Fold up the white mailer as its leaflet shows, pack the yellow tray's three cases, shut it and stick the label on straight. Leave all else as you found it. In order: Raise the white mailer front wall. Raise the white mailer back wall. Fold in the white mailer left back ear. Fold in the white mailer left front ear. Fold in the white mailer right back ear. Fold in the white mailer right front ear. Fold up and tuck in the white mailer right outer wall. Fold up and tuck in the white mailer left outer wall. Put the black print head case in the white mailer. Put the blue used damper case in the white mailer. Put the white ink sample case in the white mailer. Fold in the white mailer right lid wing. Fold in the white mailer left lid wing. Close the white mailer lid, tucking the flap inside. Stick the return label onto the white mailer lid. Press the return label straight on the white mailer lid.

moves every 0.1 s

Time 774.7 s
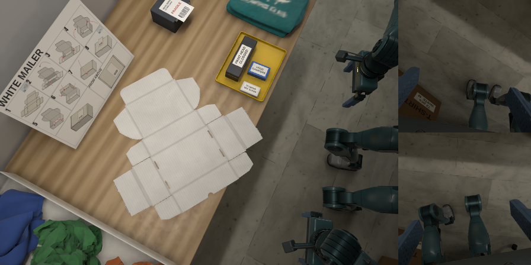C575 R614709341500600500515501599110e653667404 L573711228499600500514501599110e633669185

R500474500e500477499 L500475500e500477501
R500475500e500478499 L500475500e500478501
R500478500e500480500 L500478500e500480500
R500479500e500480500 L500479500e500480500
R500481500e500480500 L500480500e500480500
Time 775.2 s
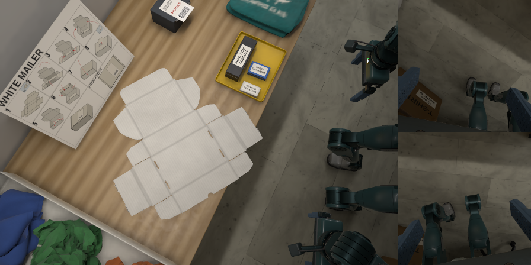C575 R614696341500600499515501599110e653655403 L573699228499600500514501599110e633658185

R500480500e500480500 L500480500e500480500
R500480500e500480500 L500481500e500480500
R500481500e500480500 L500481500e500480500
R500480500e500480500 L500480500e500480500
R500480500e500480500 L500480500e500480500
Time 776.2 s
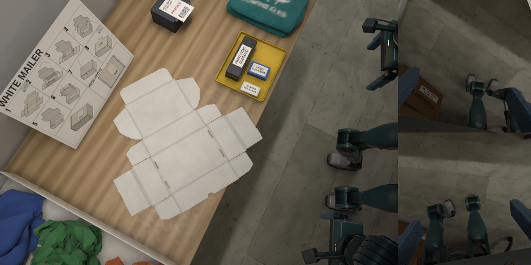C575 R614675341500600499515501599110e653634403 L573678228499600500514501599110e633637186

R500482500e500481500 L500482500e500481500
R500481500e500481500 L500481500e500481500
R500481500e500481500 L500481500e500481500
R500481500e500481500 L500481500e500481499
R500485500e500482501 L500485500e500481499
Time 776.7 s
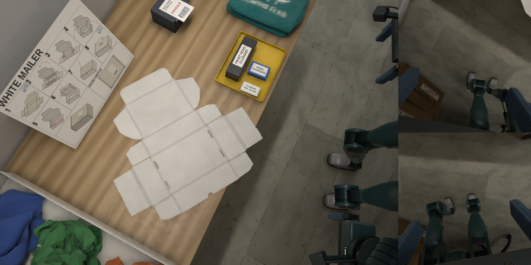C575 R614665341500600500515501599110e653624403 L573668228499600500514501599110e633626185

R500490500e500486501 L500490500e500485499
hold
hold
hold
hold
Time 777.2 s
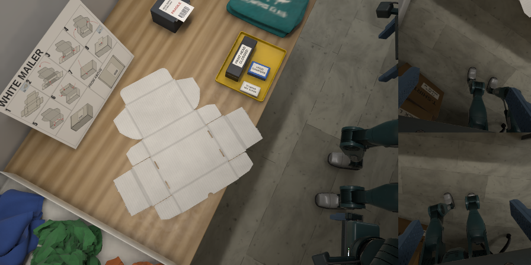C575 R614663341500600500515500599110e653621404 L573666228500600499514501599110e633623185

hold
L500499500
R500500499
R501501496498501499500
R502504492496503498500
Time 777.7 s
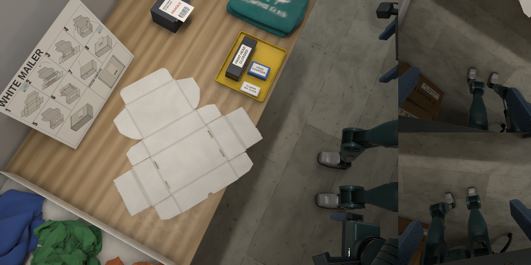C575 R614663340501600498516502599110e653621404 L573665228499600500514501599110e633623185

R503507488493506497500
R504509484491508497500e500504503
R505509480488510495500e500505503
R507510476486512493500e499508503
R508510472484515491500e499510503
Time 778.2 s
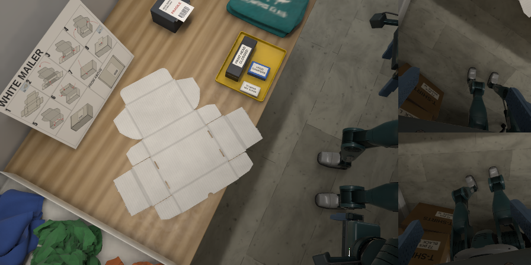C575 R617668330508597478534519592110e652624405 L573665228499600500514501599110e633622185

R508509468483517489500e499511504
R509507465481520486500e499512504
R508504463480523484500e499513504
R507501462479525480500e499516505
R505498462478528476500e499519505
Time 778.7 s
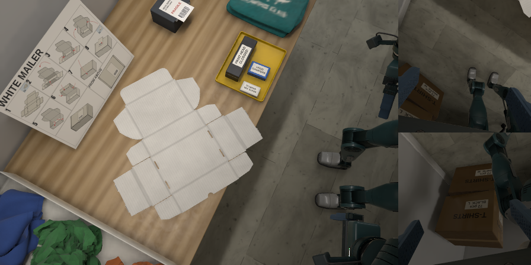C575 R621670311518579441574529561110e651630406 L573665228499600500514501599110e633622185

R502494464478530473500e501519506
R497491466478532469500e501518505
R491489469478534465500e501517504
R484489474478535462500
R477490480478537457500
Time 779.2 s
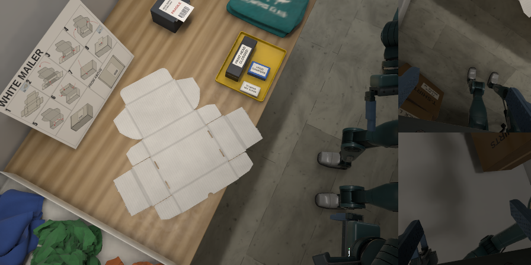C575 R617666295507539408599484501110e652640409 L573665228499600500514501599110e633623185

R470493488478537454500
R463496495478537453500
R457501502477537451500
R452505509476538450500
R449511517475538450500
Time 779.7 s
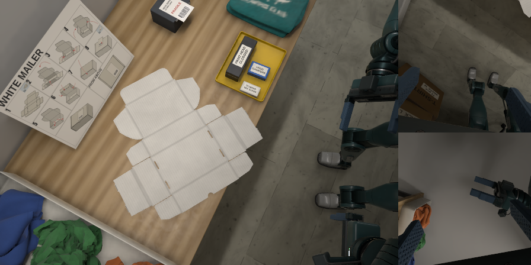C575 R595666295463512408535410474110e652649410 L573665228499600500514501599110e633622185

R449515524474539451500e499517498
R450519529473539453500e498514498
R452522533471540455500e495512495
R458526536470540457500e494512494
R465529539469540460500e494513493
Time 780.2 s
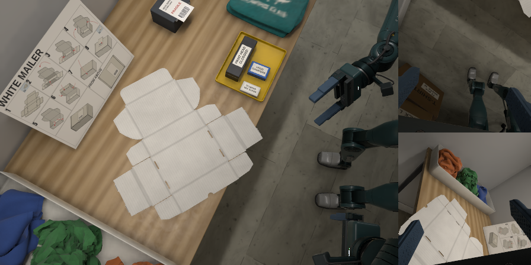C575 R571678311421523443454417530110e651657408 L573665228499600499514501599110e633622185

R473532540469541463500e493511492
R481533539471541466500e493511492
R491534537473540469500e493511491
R499534535475539472500e494511491
R506533532477539475500e494510491
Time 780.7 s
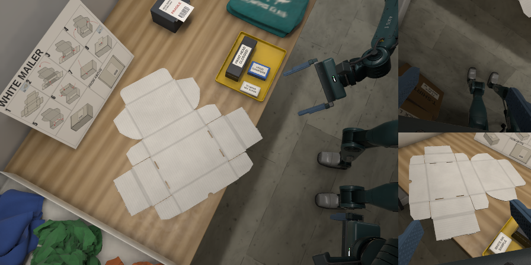C575 R565695331417554485468476592110e648663404 L573665228499600500514501599110e633622185

R512532529481538477500e494510491
R517531525484536479500e495508493
R520527522487534482500
R522523519490531484500
R523519516492528485500
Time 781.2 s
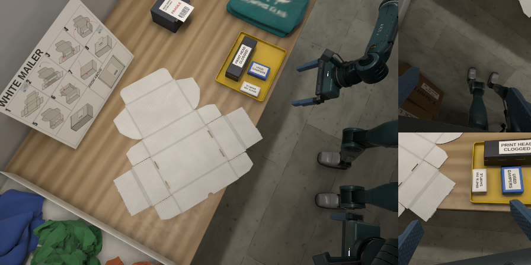C575 R575710343441579513526503596110e646668400 L573665228499600500514501599110e633622185

R523516514494526487500
R522513511496522489500e497504495
R520510509497519491500e498502497
R516507508498516493500
R514506506499513494500
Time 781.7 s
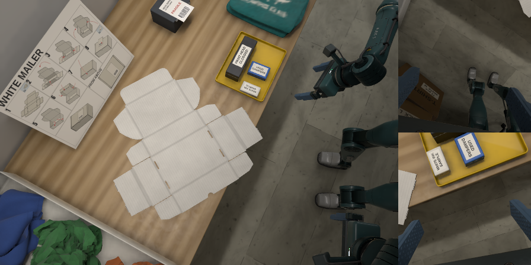C575 R585716348462589525559502581110e645671398 L573665228499600500514501599110e633622185

R511504504499510495500
R507502502500506497500
R503501501500503498500
hold
R500500500500500500500
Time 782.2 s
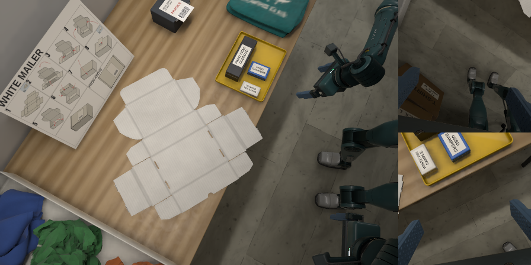C575 R588716349468591528566500575110e645672397 L573665228499600500514501599110e633622185

hold
hold
R500503500500500500460 L485517510497514505460
R500506500500500500460 L470535521494528511460
R499508501500500500460 L462545527493535513460
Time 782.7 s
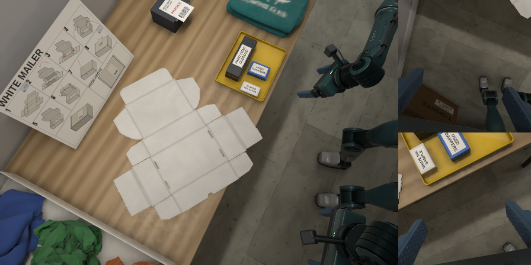C575 R588718349468591528565500576095e645672397 L565674234489599495538508592096e629624188

R499508500500500500460 L462544528493536514460
R500507500500500500460 L463542527494536514460e483513517
R500507500500500500460 L463542528494536514460
R500508500500500500460 L462542528493535514460
R500508500500500500460 L463543529493535514460
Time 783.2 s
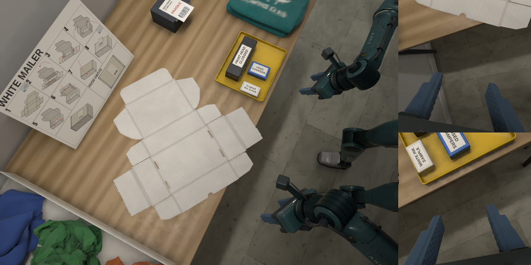C575 R588722349468591528565500576050e645674397 L545696248464593498580532550051e620633197

R500508500500500500460 L463543530494536514460
R500508500500500500460 L463542530494536514460e486524522
R500508500500500500464 L463542530493536515463
R500507500 L464541530493535515500
R500507500 L466540529494534514500
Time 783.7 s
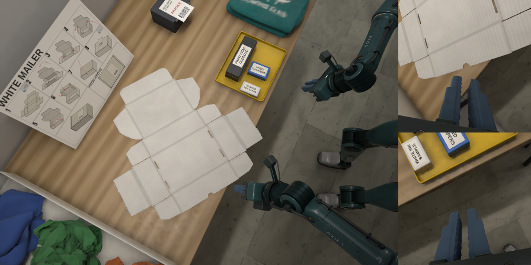C575 R588726349468591528566500576005e646676397 L526718263447583516583555490006e612647210

R500507500 L468536527495531513500
R500505500 L478525519496522510500
L490512508
hold
hold
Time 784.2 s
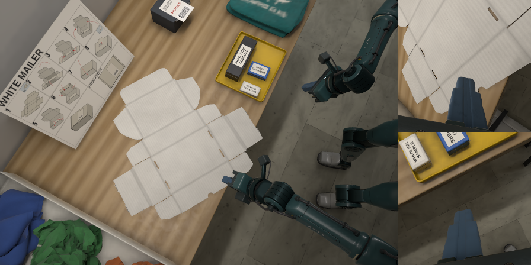C575 R588728349468591528566500576000e646677396 L518727270444579526572562467000e610659219

L500500500
R500500500 B502501499
B505505497
B510510494
B515515490
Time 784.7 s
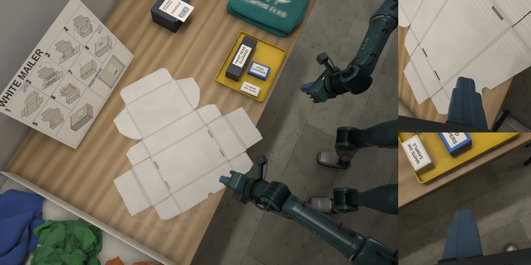C575 R585728348468591528566500575000e645677395 L515726270444579526571562466000e607659218

B520519487
B525522485
B529526483
B532529481
B535532479
